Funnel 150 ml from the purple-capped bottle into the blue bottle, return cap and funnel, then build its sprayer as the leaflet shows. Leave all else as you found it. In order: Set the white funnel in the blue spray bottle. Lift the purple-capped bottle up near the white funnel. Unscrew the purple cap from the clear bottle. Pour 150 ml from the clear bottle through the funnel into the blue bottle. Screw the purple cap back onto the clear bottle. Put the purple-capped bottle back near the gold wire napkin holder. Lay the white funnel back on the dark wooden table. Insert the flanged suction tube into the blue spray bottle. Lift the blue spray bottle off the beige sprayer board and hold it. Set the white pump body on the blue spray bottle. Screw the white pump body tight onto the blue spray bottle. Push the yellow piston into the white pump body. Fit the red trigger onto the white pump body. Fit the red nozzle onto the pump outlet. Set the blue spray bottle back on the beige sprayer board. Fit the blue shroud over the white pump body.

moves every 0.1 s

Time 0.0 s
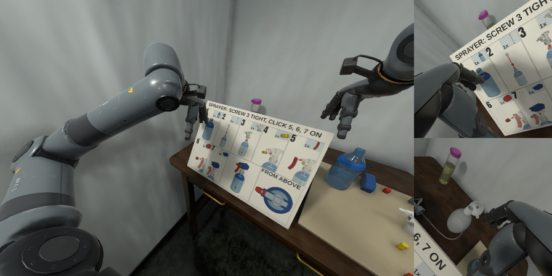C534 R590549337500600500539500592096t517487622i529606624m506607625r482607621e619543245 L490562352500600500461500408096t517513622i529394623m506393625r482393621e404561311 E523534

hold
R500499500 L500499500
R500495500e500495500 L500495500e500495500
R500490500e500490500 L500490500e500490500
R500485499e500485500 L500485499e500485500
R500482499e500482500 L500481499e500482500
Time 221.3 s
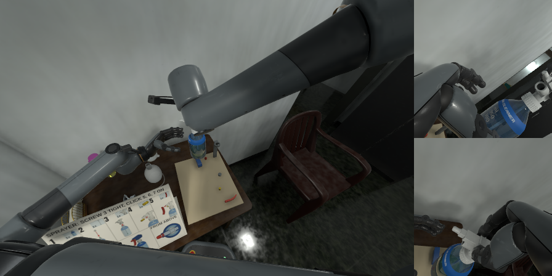C549 R488586343498600505513496599012t518532624i525561625m506561625r487553621e564500287 L470615343600503502502499400085t517504623i528403624m506402624r483402621e385597239 E506549

hold
hold
Rt502521493m500491496
hold
hold
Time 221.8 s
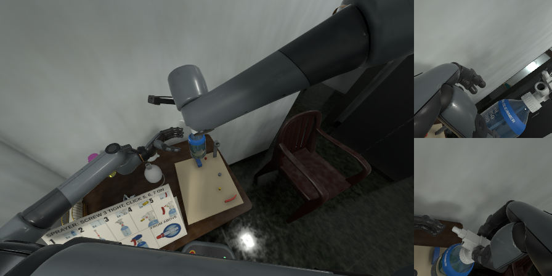C549 R488586343498600505513496599012t518532624i525561625m506561625r487554621e564500287 L470615343600503502502499400085t517504623i528403624m506402624r483402621e385597239 E506549

hold
hold
hold
hold
hold
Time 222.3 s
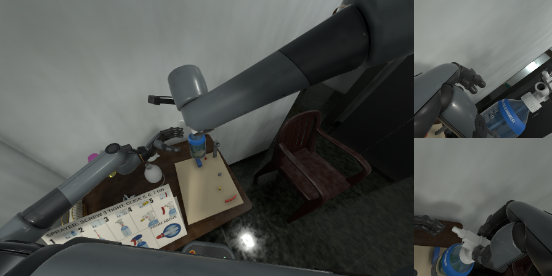C549 R488586343498600505513496599012t518532624i525561625m506561625r487554621e564500287 L470615343600503502502499400085t517504623i528403624m506402624r483402621e385597239 E506549

Li500499500r500501501
Lt500503500i500496500m500498500r501514500
Lt500506499i501494500m500494500r503541488
Lt500507499i501493499m500492500r504554464
Rt501521492r500501501 Lt500506499m500493500r503542450
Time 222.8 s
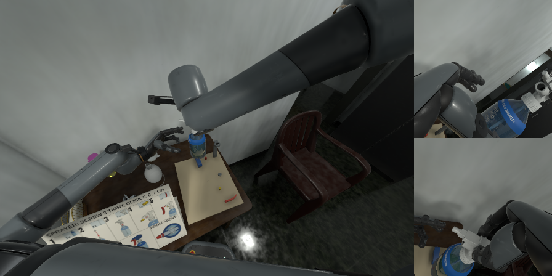C549 R488586343498600505513496599012t518532624i525561625m506561625r487554621e564500287 L470615343600503502502499400096t517511622i529395624m506396625r487451599e385597239 E506549

Lr501520462
Lm500498500r500504482
Rr500502500 Lr500501493
Lr500500495
Lr500499496
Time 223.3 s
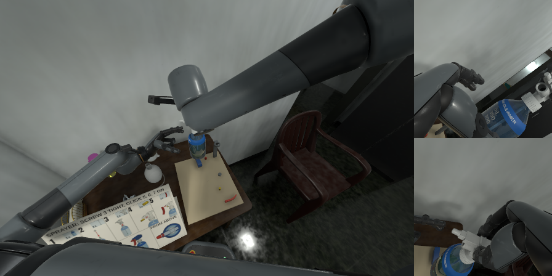C549 R488586343498600505513496599012t516533623i525560625m506562625r487556621e564500287 L470615343600503502502499400096t517513622i529394623m506393625r487460568e385597239 E506549

Rt503520493r500498500
hold
hold
Rr500501500
Lt500499500i500501501m500501500
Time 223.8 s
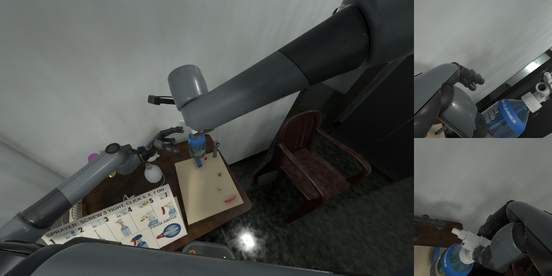C549 R488586343498600505513496599012t517532623i525560625m506562625r487555622e564500287 L470615343600503502502499400096t517513622i529394623m506393625r487460567e385597239 E506549

L499500497498501501500t500494502i499510501m500506500
Rr500499500 L498501492495503502500t500489502i498516501m500512500
L497502486491505503500t500485501i499511500m500512500
L496503481487508505500t500486500i499509499m500512500
L497504478486509506500t500490500i499510500m500512500
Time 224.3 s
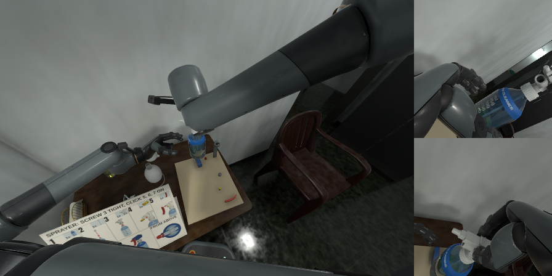C549 R488586343498600505513496599012t517532623i525560625m506562625r487555622e564500287 L468616336599508492493483402070t517496624i527410624m506408625r487460567e379586240 E506549

Rt503520493r500501500 L499505478486510507500t500490500i499513500m500512500
L501506479487511507500t500487500i499513500m500512500e490469510
L502508480487511508500t500488500i499512500m500512500e494475511
Rr500499500 L505510480488511508500t500490500i499510500m500512500
L506511479488512509500t500491500i500504500m500507500
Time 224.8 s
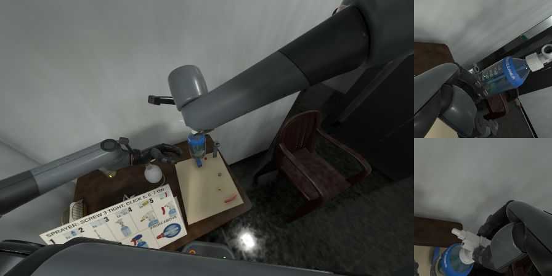C549 R488586343498600505513496599012t517532623i525560625m506562625r487555622e564500287 L469621324594517469479458412037t517481624i526429624m506427625r487460567e374571246 E506549

L508512480489512510500t500498500i500503500m500505500
L510514480491512510500t500497500m500503500
L514517481492513511500m500502500
Rt504520493r500501500 L517520481494513512500t500490498i500505499m500505498r500500498
L520522482496512513500t500498500i500501500m500501500r500501500
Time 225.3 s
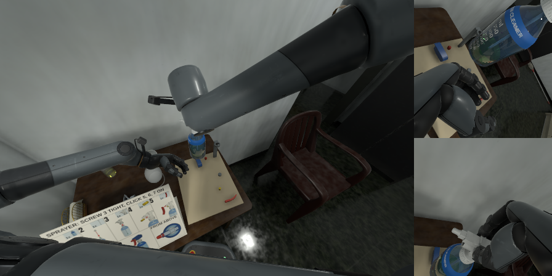C549 R488586343498600505513496599012t517532623i525560625m506562625r487555622e564500287 L476631313579527445470440426025t517474623i525433624m506432624r487460566e375567256 E506549

L523524483499511514500t500492498i500504499m500504499r500500499
Rr500499500 L525526486502509515500t500503501i500498501m500498501r500500501
L527527488504508516500
L527527491507505517500
Rr499501500 L527526495509503517500i500499500
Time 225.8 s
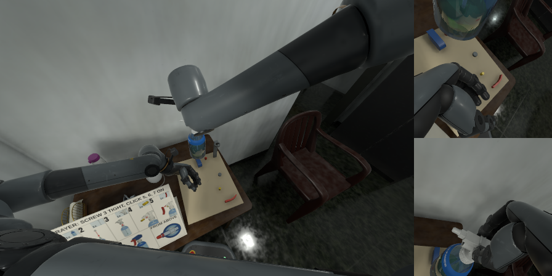C549 R488586343498600505513496599012t517532624i525560625m506562625r487554621e564500287 L489646306559551437477436427027t517475624i525431625m506431624r487460567e382578267 E506549

L525524497510501516500
L523523500511499515500
L522522502512498515500
Rr500499500 L521521504512497515500
L520521505512496514500
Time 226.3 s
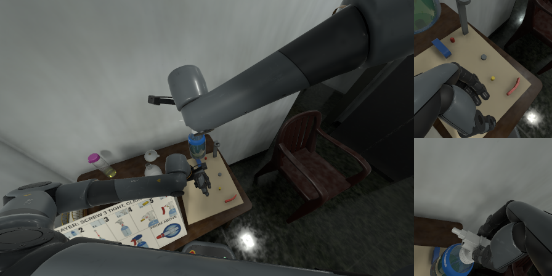C549 R488586343498600505513496599012t517532624i525560625m506562625r487555621e564500287 L501659307542576451496448415028t517476624i526431625m506431624r487460567e394594274 E506549

L519520506512495514500
Rt503520493r499501500 L518519508512494514500
L517519509511493514500
L516518510511493513500
L516518511511493513500
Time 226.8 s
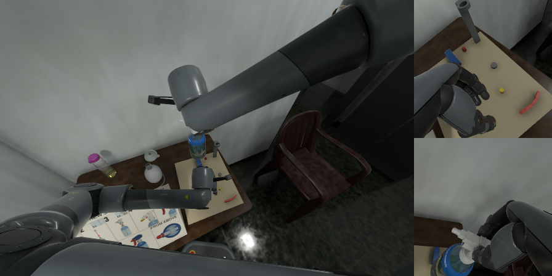C549 R488586343498600505513496599012t517532623i525560625m506562625r487555621e564500287 L509669313525593472517468407028t517476624i526431625m506431624r487460567e412607279 E506549

L515518512511492513500
L515518513511492513500
L514518514511492513500
L514517516511491512500
L512515515510491510500
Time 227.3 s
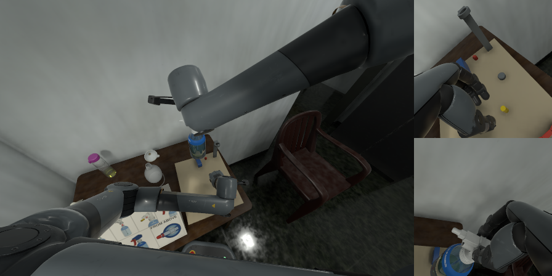C549 R488586343498600505513496599012t517532623i525560625m506562625r487555621e564500287 L516679322504600494536493407028t517476624i526431625m506431624r487460567e434614283 E506549

L509512513508493506500e529502504
L505508508505496503500
L502503504
hold
hold
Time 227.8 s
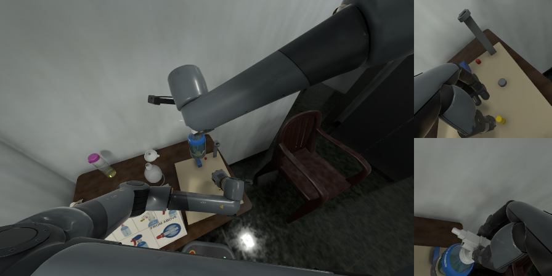C549 R488586343498600505513496599012t517532623i525560625m506562625r487555621e564500287 L518682325500600500541500409028t517476624i526431625m506431624r487460567e442614284 E506549

hold
hold
L500506498
L500513497
L500519497
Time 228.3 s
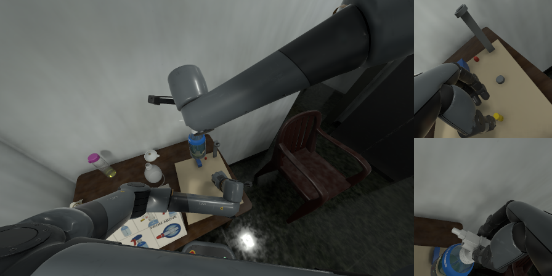C549 R488586343498600505513496599012t517532623i525560625m506562625r487555621e564500287 L518686324500600500541500409028t517476624i526431625m506431624r487460567e442615283 E506549

Rm500490495 L500521498
L500520498
L500516499
L500512499
L500508500
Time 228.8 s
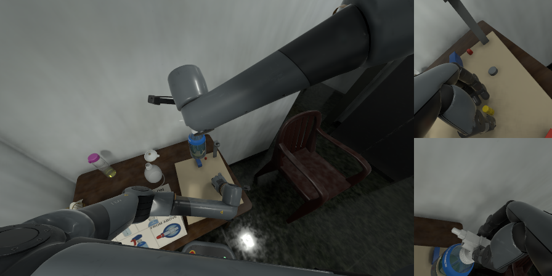C549 R488586343498600505513496599012t517532624i525560625m506561624r487555621e564500287 L518695324500600500541500409028t517476624i526431625m506431624r487460567e445616281 E506549

L500504500
hold
hold
hold
Lt500497500i500502500m500502500
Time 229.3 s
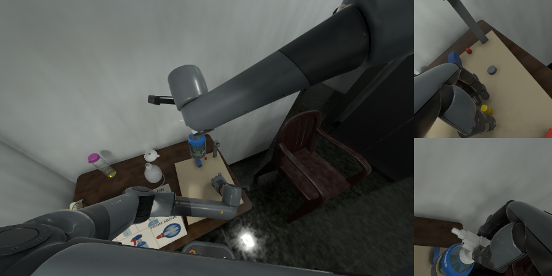C549 R488586343498600505513496599012t517532624i525560625m506561624r487555621e564500287 L518695324500600500541500409028t517476624i526431625m506431624r487460567e446616280 E506549

Lt500494500i500505500m500505500
Lt500494500
Lt500494500i500505500m500505500
Lt500495500i500505500m500505500
Lt500495500i500505500m500505500
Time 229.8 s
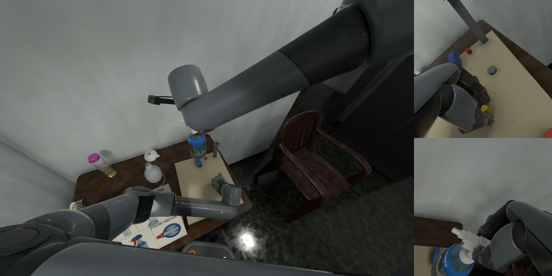C549 R488586343498600505513496599012t517532624i525560625m506561624r487555621e564500287 L518695324500600500541500409013t517467624i525438625m506438625r487460567e446616280 E506549

Lt500495500i499505500m500505500
Lt500495500i499505500m500505500
Lt500495500i499506500m500505500
Lt500499500i500504500m500505500
Lt500495498i500502499m500501499
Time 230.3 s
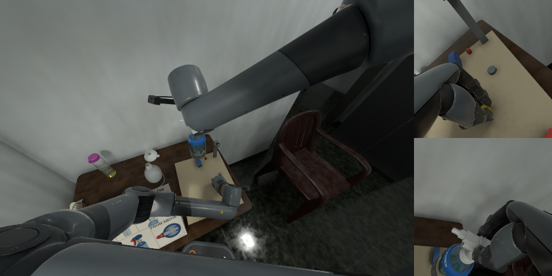C549 R488586343498600505513496599012t517532624i525560625m506561624r487555621e564500287 L518695324500600500541500409004t517465625i524444625m506444625r487460567e446616280 E506549

Lt501489496i500504498m500502498r500500498
Lt501484494i500505497m500504497r500500497
Li499507497m500506497
Lr500500497
Lt502488496r500500497
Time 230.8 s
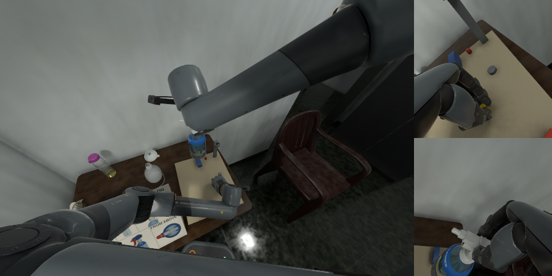C549 R488586343498600505513496599012t517532624i525560625m506561624r487555621e564500287 L518695324500600500541500409002t517462623i524443624m506443624r487460563e446616280 E506549

hold
Lr500500497
R499505502500499502500 L500497499
R498514504500499504500 L500493499e498497504
R498525508500499507500 L500488500t501488496r500499497e496497506
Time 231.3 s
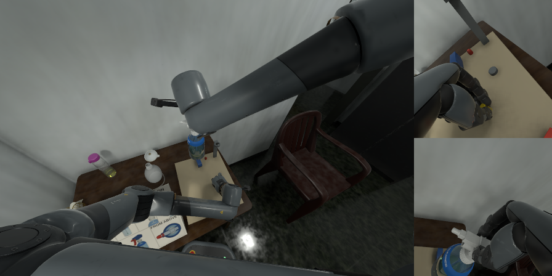C549 R488590345494600504512496599012t517532624i525560625m506561624r487555621e565502289 L518693324500600500541500409001t517462623i524444624m506443624r487460560e445616281 E506549

R497533511500498509500 L499483500
R496537512500497510500t503523491i499485494m500489495 L494480496501497495500
R496537512500498510500t503526489i499483493m500488494e507528517 L489478490503493489500
R496531508500498509500t504529488i499481492m500487494r499500500e506525513 L481477488504491486500m500507497r500499499
R496523505501498507500e507521510 L476475489504491485500
